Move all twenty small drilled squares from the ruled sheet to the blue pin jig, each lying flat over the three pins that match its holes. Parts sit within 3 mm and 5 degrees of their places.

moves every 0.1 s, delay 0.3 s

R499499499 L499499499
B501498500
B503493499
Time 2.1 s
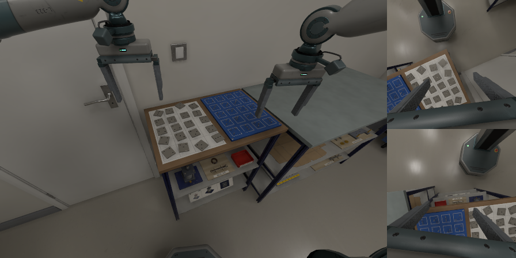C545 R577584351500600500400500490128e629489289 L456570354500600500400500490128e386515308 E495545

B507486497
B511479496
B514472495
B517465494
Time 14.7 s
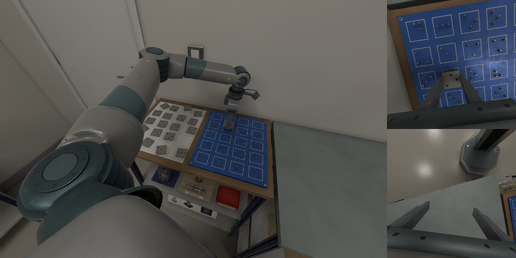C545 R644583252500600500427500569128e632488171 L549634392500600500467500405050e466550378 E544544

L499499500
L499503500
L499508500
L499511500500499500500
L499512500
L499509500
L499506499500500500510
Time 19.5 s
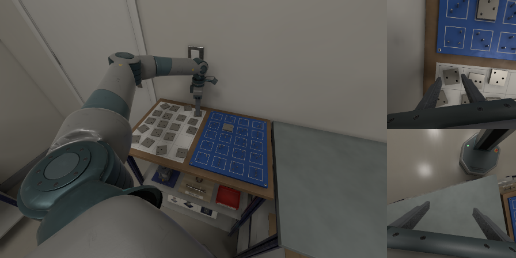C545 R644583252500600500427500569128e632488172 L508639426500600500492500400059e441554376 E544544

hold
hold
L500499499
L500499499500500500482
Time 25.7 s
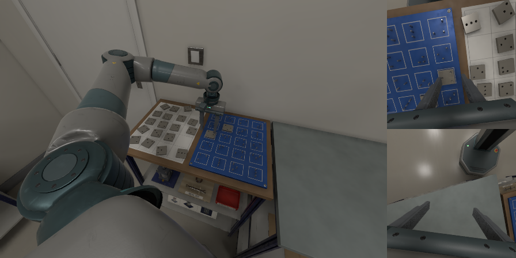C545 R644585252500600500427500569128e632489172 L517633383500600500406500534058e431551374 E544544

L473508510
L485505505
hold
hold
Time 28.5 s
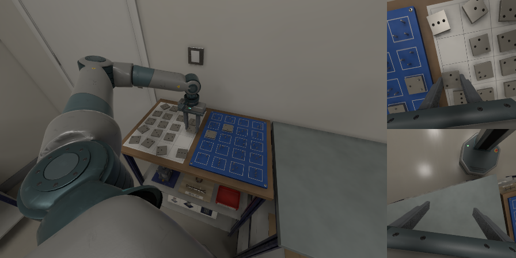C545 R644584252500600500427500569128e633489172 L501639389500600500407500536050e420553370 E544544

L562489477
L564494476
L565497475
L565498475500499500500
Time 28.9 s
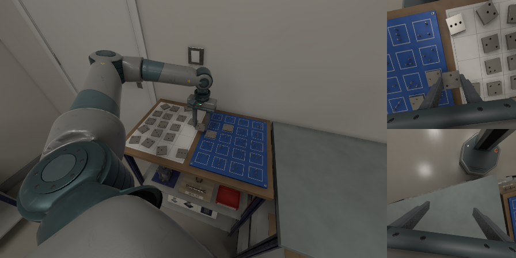C545 R644584252500600500427500569128e633489172 L516632384500600500407500535050e435549375 E544544

L565498475e569498504
L565498475e570496500
Re501500503 L565498475
L565499475501499499500
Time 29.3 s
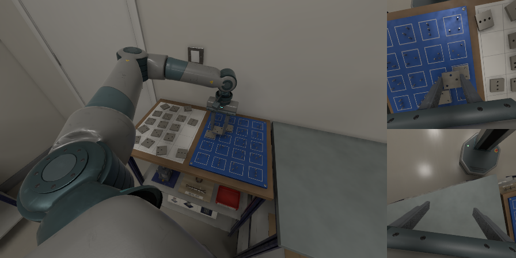C545 R644584252500600500427500569128e632489172 L538631376499600500406499535050e458549378 E544544

L565501476
L559506478
L551508481500499499500
L537509485
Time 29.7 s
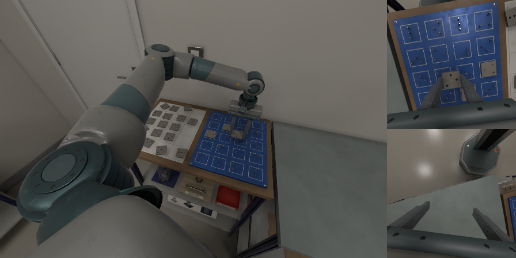C545 R644584252500600500427500569128e632488172 L560631368499600500406499534050e480548377 E544544

L525508490
L513504495
hold
L500500499
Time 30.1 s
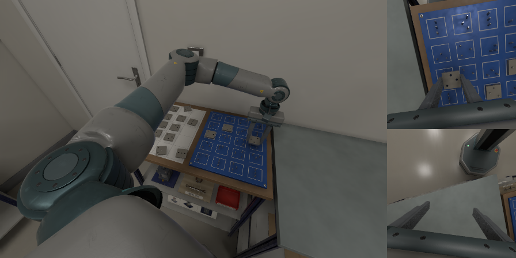C545 R644585252500600500427500569128e632489172 L577635362499600500406499533050e495551373 E544544

hold
hold
hold
hold
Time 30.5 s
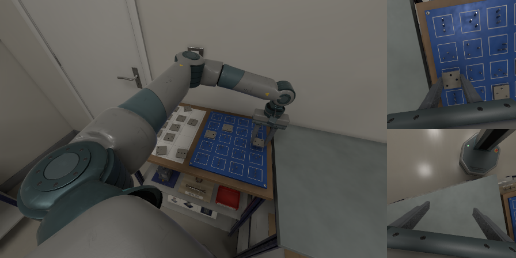C545 R644585252500600500427500569128e632489172 L579636361500600500405500533050e496551372 E544544

L498503499
L498508499
L498511499
L499512500
L499509500
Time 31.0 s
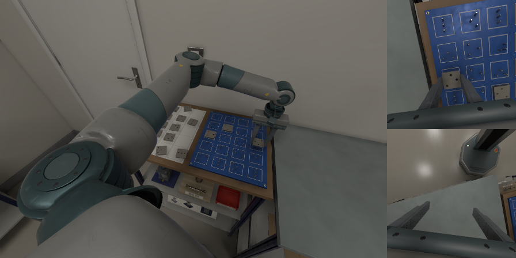C545 R644585252500600500427500569128e632489172 L579636361500600500405500533050e496552372 E544544

L499506499500500500510
L499502499500500500509
hold
hold
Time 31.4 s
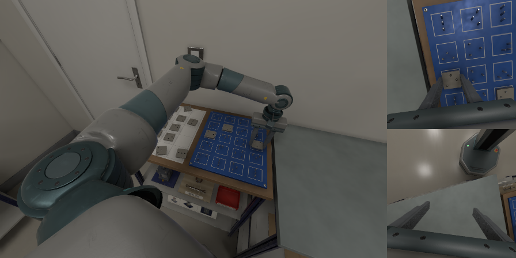C545 R644585252500600500427500569128e632489172 L579640361500600500405500533050e497554372 E544544

hold
hold
L498492500
L497484501
L491476504
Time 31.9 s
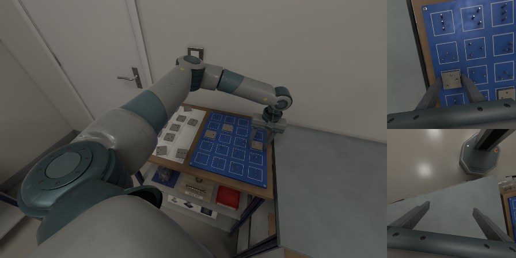C545 R644585252500600500427500569128e632489172 L579641361500600500405500533059e497554372 E544544

L483474509
L471478517
L459485523500501500500
L450492528
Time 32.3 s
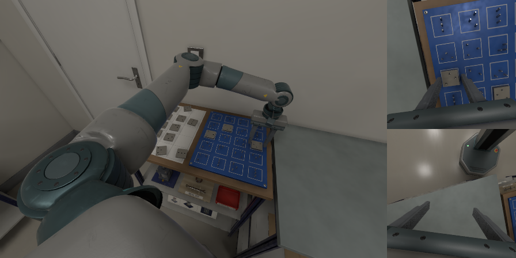C545 R644585252500600500427500569128e632489172 L577635362500600500406500533059e494551373 E544544

L446496531
L443498533500501500500
L443499533e446498505
Re502501504 L442499533500501500500
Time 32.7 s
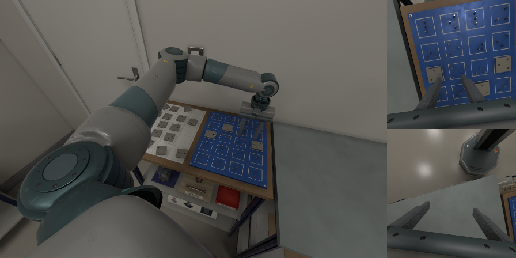C545 R644585252500600500427500569128e632489172 L562631371500600500406500534059e478549377 E544544

L442499532
L442499533500501501500
L442501533500501501500
L443502533
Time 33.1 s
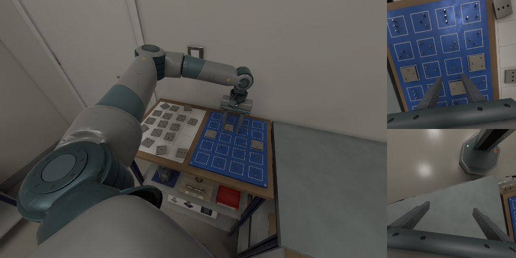C545 R644584252500600500427500569128e632489172 L543631383501600500406501535059e459548378 E544544

L443502533500501500500
L443503533500501500500
L443505532
L448507529501501500500
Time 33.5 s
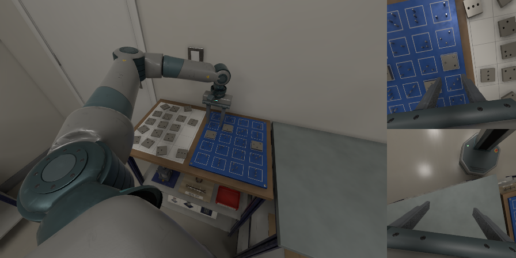C545 R644585252500600500427500569128e633489172 L524632394500600500407500536059e442550376 E544544

L455509525
L466510519500501501500
L477508513500501501500
L488505506
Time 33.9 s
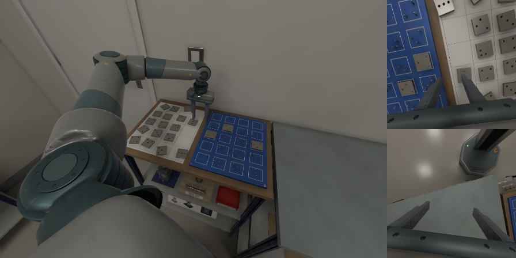C545 R644585252500600500427500569128e633489172 L507634404501600500407501537059e428552373 E544544

L494502502
hold
hold
hold
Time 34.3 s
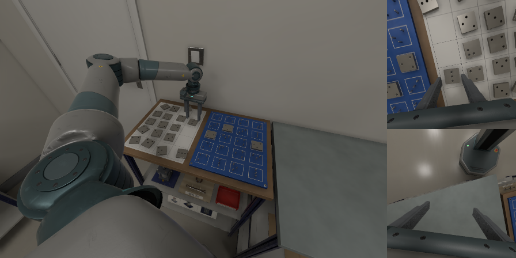C545 R644585252500600500427500569128e633489172 L501637408500600500407500538059e425553372 E544544

L500506499500501500500
L500513499500502500500
L500517499
L500516499
L500511499
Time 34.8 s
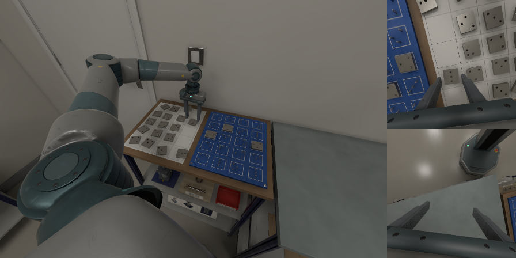C545 R644585252500600500427500569128e633489172 L500638408500600500408500538059e425554372 E544544

L500507499
hold
hold
hold
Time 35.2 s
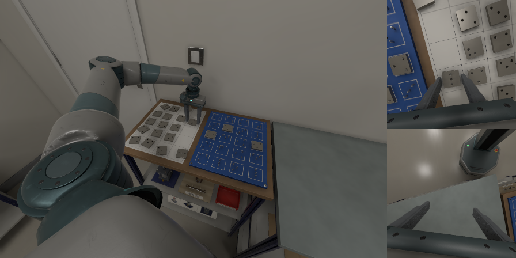C545 R644585252500600500427500569128e633489172 L500643408500600499408500539059e426555372 E544544

L500499499500500500482
hold
hold
hold
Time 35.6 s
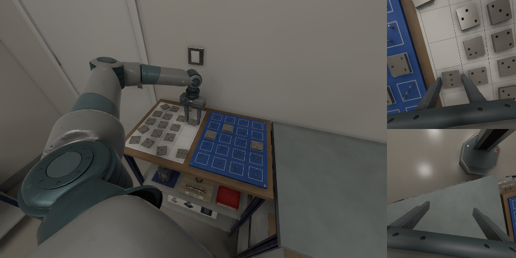C545 R644585252500600500427500569128e633489172 L501644408500600500408500539057e426555372 E544544

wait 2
L499492499
L500484497e499491501
L503475491
L507472482
L512473469500499500500
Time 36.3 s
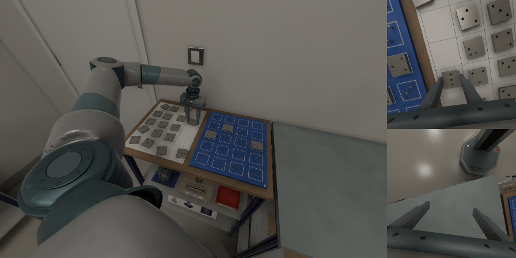C545 R644585252500600500427500569128e633489172 L500643408500600499408500539050e426555372 E544544

L516477459
L520483450500498500500
L522489445
L524493442
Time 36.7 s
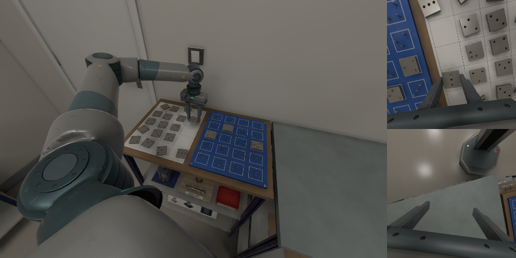C545 R644584252500600500427500569128e633489172 L503635402500600500408500539050e425551372 E544544

L524496440499499500500e518497506
L524498440499498500500e524495507
L524499440
L524499440
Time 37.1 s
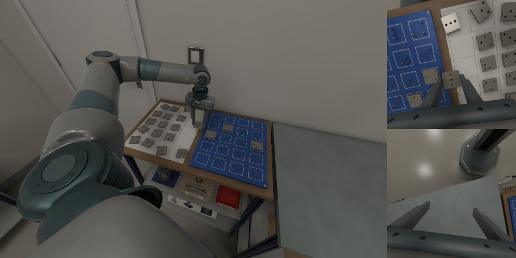C545 R644585252500600500427500569128e633489172 L511631384500600501407500537050e428550373 E544544

L523499441499499500500
L523500441499498500500
L523502442
L521505446
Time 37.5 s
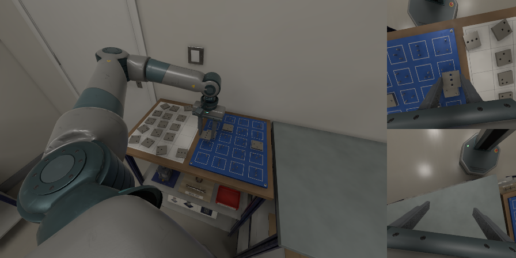C545 R644584252500600500427500569128e632489172 L519630364500600501407500536050e438549376 E544544

L518507453500499500500
L513508465500498499500e531503503
L509508475
L504505486
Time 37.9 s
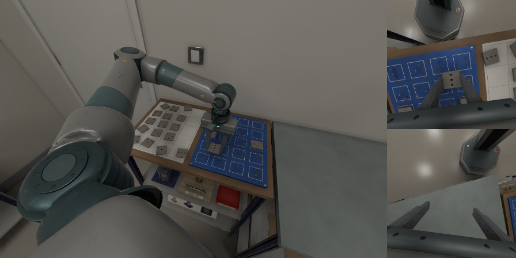C545 R644584252500600500427500569128e632489172 L527632345499600500406499534050e452550378 E544544

hold
hold
hold
hold
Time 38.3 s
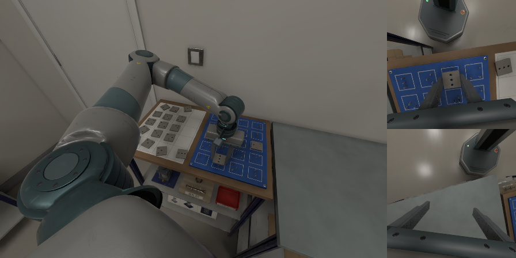C545 R644585252500600500427500569128e633489172 L530636337500600500405500532050e458552378 E544544

L500504500
L500509500
L499513500
L499513500
L499510500
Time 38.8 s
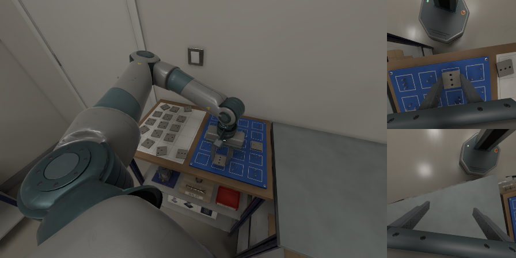C545 R644585252500600500427500569128e633489172 L530637337500600500405500532050e458553379 E544544

L499507499500500500510
L499502499500500500508
L499500499
hold
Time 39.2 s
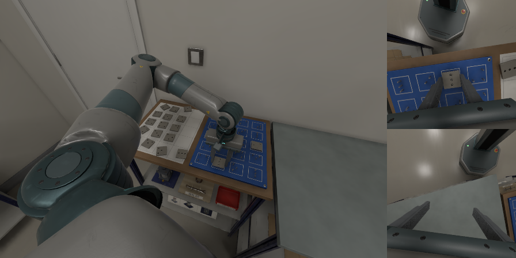C545 R644585252500600500427500569128e633489172 L530641337500600500405500533053e458556378 E544544

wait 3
L499492499
L498485500
L492477502500499500500
L483474506500498500500
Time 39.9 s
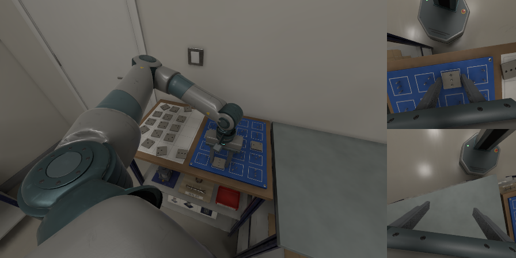C545 R644585252500600500427500569128e633489172 L530642337500600500405500533058e458556378 E544544

L469478510500496500500
L458486514500495500500
L448495516500495500500
L444500519500495500500
